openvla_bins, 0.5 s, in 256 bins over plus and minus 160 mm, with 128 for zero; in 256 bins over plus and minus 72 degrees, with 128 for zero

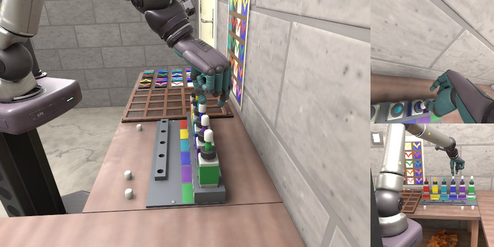R 57 -52 541, 7 86 51, 88 19 -43, 13, tips 16 27 124, 15 67 126, 6 43 73, -10 40 66, -22 39 59. Base. Camera 370, -4 -88 -47

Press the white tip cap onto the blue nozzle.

128 134 132 128 128 128 41 127 127 129 128 128 128 128 129 129 128 128 128 128 128 128 128 128 128
